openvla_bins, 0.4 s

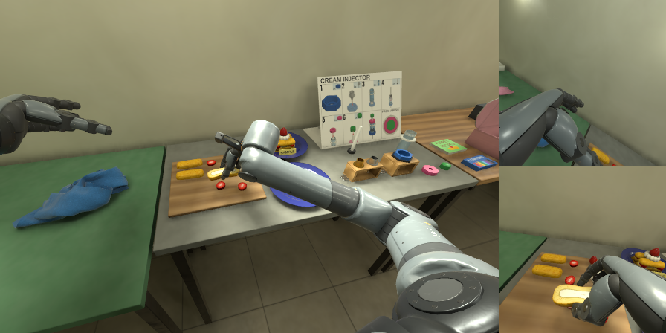R -78 14 635, -47 73 50, -1 -58 82, 16, tips 17 24 123, 25 69 125, 6 44 74, -13 40 65. L -309 -88 380, 45 -5 89, 83 39 -40, 96, tips 17 13 122, 29 -106 123, 6 -107 125, -18 -107 121. Base. Head -23 39. Camera 503, 0 -78 -63

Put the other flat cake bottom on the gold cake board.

197 129 126 127 126 126 40 128 128 128 128 128 128 128 128 128 128 128 128 128 128 128 128 128 128 255 128 128 128 128 128 128 128 128 128 128 128 128 128 128 128 128 128
